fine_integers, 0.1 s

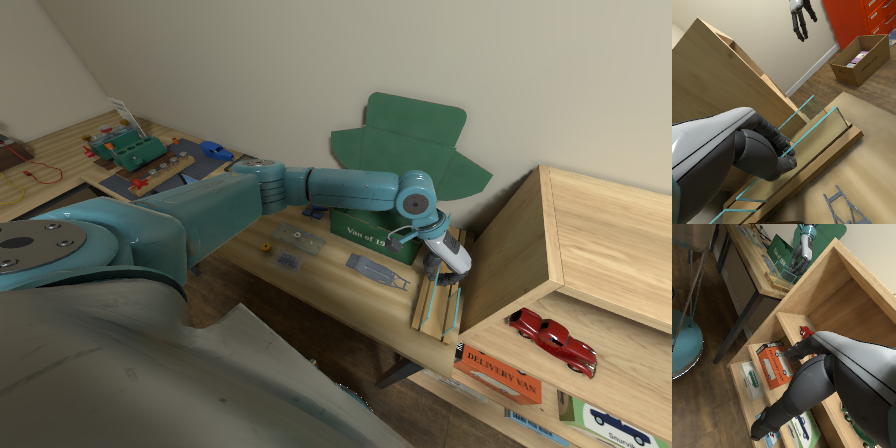R 200 -440 861, 0 1 -100, 77 64 1, 96, tips 15 -12 123, 21 106 124, 4 106 125. L 457 -8 871, 0 -1 -100, -11 99 -1, 0, tips 15 -40 123, 20 -53 124, 4 -52 122. Base. Head 35 50. Camera 141 44 1334, 53 37 -77, 57 -82 0
20031,-43963,86072,13336,28421,110,9600,1502,-1202,12307,2121,10563,12425,405,10632,12533,45671,-845,87097,1794,-31328,175,0,1531,-3962,12304,2020,-5293,12443,400,-5240,12235,0,0,0,6108,8738

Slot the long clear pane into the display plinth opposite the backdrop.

20026,-43963,86072,13337,28420,110,9600,1500,-1198,12309,2123,10560,12426,403,10630,12534,45672,-845,88097,1798,-31333,173,0,1431,-4262,12404,2120,-5093,12343,400,-5240,12435,-5,6,0,6090,8734
